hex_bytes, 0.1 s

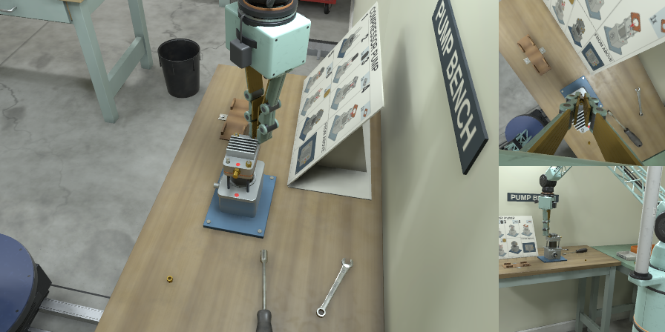R 34 537 593, 0 100 0, 61 0 -79, 9. Base. Camera 725, 2 74 68, 100 -2 0

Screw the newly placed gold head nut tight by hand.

7FA7E5800802801623EAB800800800
